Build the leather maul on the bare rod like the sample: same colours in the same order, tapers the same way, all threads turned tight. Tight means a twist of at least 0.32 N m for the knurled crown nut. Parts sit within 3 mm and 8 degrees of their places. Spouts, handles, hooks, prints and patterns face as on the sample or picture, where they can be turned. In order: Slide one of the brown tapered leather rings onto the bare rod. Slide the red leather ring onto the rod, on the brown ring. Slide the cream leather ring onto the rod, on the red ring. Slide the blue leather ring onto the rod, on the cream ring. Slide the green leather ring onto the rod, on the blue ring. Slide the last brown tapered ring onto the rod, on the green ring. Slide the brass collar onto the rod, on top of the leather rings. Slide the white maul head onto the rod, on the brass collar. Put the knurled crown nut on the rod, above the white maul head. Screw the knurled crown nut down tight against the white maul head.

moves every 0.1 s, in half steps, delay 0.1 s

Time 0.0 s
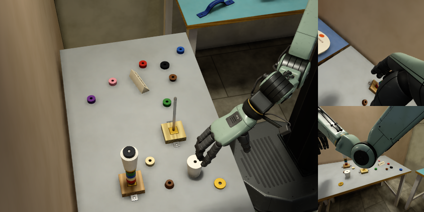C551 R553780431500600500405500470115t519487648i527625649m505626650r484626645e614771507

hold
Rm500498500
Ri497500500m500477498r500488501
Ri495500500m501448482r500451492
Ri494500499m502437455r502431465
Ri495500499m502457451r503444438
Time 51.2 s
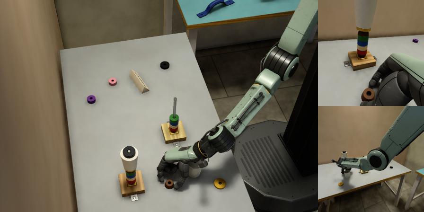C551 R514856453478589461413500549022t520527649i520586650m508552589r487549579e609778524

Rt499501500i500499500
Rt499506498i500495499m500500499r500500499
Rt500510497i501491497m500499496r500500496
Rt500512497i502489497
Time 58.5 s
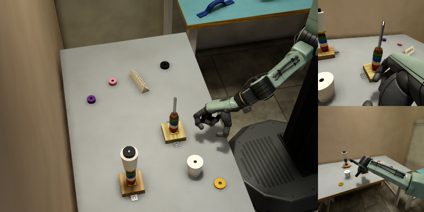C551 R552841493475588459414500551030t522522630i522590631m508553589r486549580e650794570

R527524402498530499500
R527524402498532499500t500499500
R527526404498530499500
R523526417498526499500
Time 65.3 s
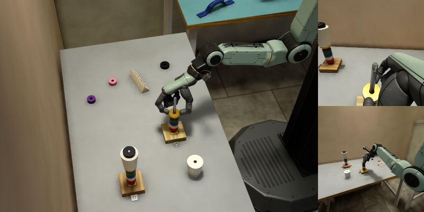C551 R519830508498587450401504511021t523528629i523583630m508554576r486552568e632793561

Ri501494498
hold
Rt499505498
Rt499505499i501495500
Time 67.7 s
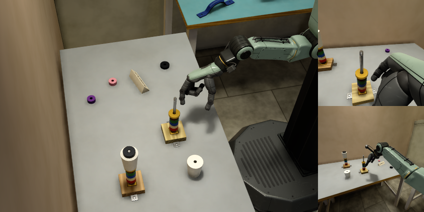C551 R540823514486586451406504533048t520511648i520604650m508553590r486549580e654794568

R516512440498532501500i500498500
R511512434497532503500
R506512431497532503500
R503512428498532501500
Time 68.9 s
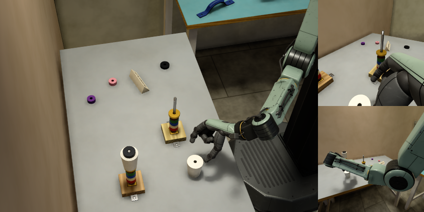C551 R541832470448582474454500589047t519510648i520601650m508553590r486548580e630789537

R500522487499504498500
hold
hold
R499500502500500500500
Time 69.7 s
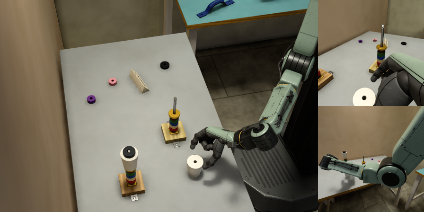C551 R541836467448582476458500591047t519510648i520601650m508553590r486548580e627786530

R489528495
R487534494t501501500
R491534495t501504500i500496500
R496526499t500508500i499492500
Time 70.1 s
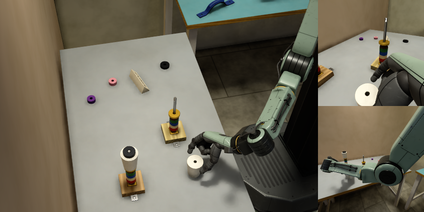C551 R538842466448582476458500591047t519511648i520601650m508553590r486548580e626785528

R500514500t500510500i500490500
R500506500t500511500i500490500
Rt500501500i500499500
Rt500502500i500497500m500500499r500501499
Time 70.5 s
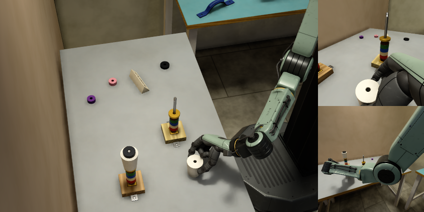C551 R538845466448582476458500591034t519520649i519592650m508553590r486548580e625785527

Rt500508499i501491499m500499496r500500496
Rt501513498i502486498
Rm500500496r500500496
R500490500t501516498i502484497m500500496r500500497
R500476500m500500496r500500497
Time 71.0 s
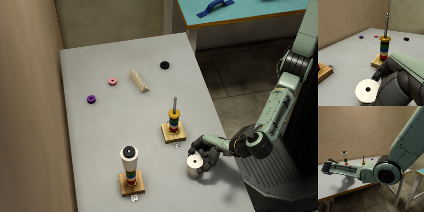C551 R538845466448582476458500591031t519521648i520590650m508552585r486548575e625785527

R499454504500498500500m500500496r500501497
R497430510500494500500m500500496r500501497
R492420521500488500500m500500496r500501497
R485426535500480500500
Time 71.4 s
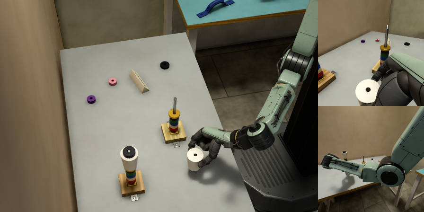C551 R537833467449582474455500589030t519521649i520590650m508552579r486549571e626786530

R478432546499474502500m500501498r500501497
R474432553499470502500
R472430558499468502500
R473430561499466502500t503515497m500501499r500502499
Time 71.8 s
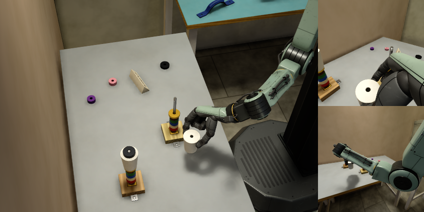C551 R533818477456582464437501578031t519522649i520590650m508553577r486550568e630790542

R474430559500466500500
R472430558502466501500
R472432558501466502500
R473432557499466502500
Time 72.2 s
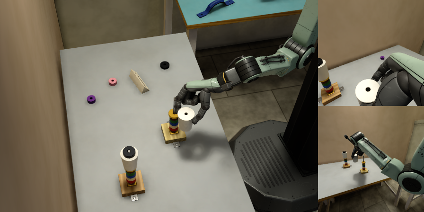C551 R528803490467582454419501559031t520522648i520590650m508554576r486552567e633792553

R472432558499466502500
R470432558499466502500
R471440556500466500500
R474462553500468500500
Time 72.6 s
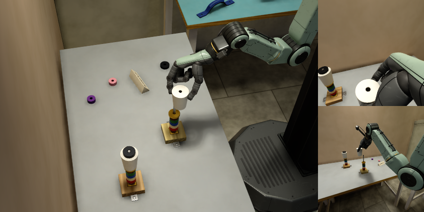C551 R522788502480582446407500536031t520522648i520590650m508554576r486552567e629792556

R478488546500472500500
R488510528500484500500
R497522510
R502516501
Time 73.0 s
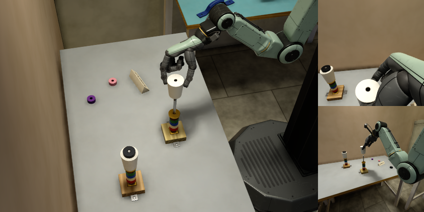C551 R519787510489582444402501519031t520522648i520590650m508554576r486552567e624791559

hold
hold
hold
R500506500
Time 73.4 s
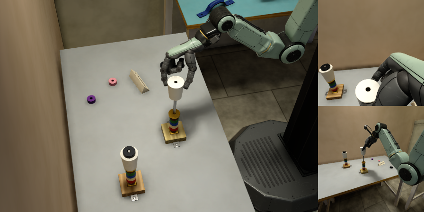C551 R519789510489582444402500520031t520522648i520590650m508554576r486552567e625792559

R501512498
R502514499
R502514501
R500520500
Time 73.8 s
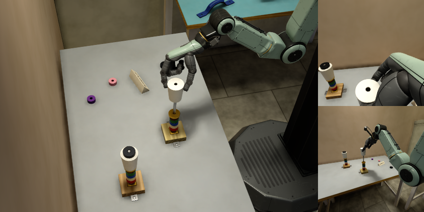C551 R519791510489582444402500520031t520522648i520590650m508554576r486552567e626792559

R499528502
R500548500
R500566500
R502570501
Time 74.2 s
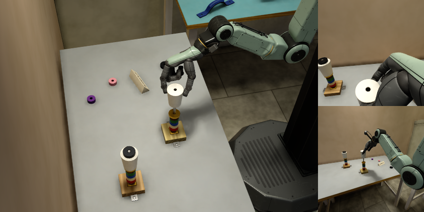C551 R519800510489582444402501520031t520522648i520590650m508554576r486552567e630793560

R501560502
R499542502499500502500
R500524500
R500508500
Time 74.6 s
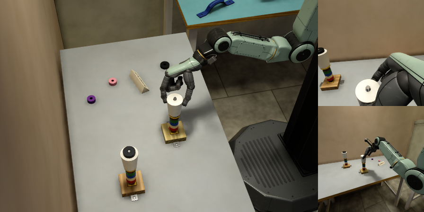C551 R519812510489582443402500520031t520521648i520590650m508554576r486552567e635793562

hold
Rt501515498
hold
R500502500
Rt500510500i501492500m500500501
Rt500496502i500508502m500499504r500499502
Rt499480502i499526501m500498508r500498505
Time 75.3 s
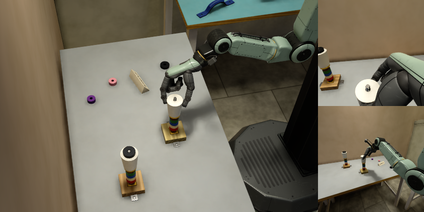C551 R519812510488582443402500520032t520521649i520590650m508554576r486552567e635793562

Rt500468498i500531498m500499510r500499506
Rt500477498m500499509r500498509
Rt500486497i501511497m500500506r500498508
Rt500494499
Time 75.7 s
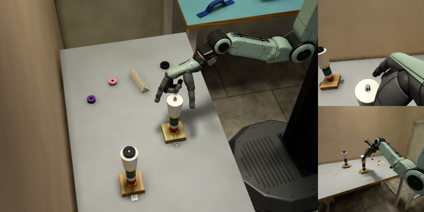C551 R519813510489582444402500520076t520491649i520622649m508552588r486549576e635793562

hold
hold
hold
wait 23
R503490511t500507501i500491502
